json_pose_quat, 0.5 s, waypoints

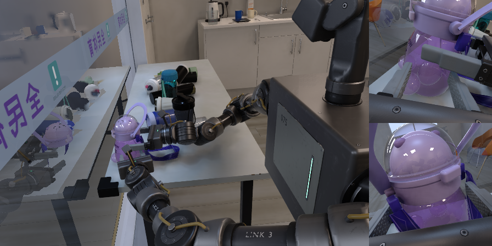R 549 -452 99, 99 -8 -7, -8 -100 0, 110. L 544 -388 65, 25 -96 -15, -97 -25 0, 60. Camera 377 501 618, -3 -90 -44, -100 7 -7
{"right": {"position": [0.549, -0.452, 0.099], "rotation": [0.026, 0.730, -0.028, 0.682], "gripper": 0.110}, "left": {"position": [0.544, -0.388, 0.065], "rotation": [0.401, 0.599, -0.463, 0.516], "gripper": 0.060}}

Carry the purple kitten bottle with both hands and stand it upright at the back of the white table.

{"right": {"position": [0.468, -0.441, 0.109], "rotation": [0.068, 0.728, -0.072, 0.679]}, "left": {"position": [0.530, -0.332, 0.078]}}
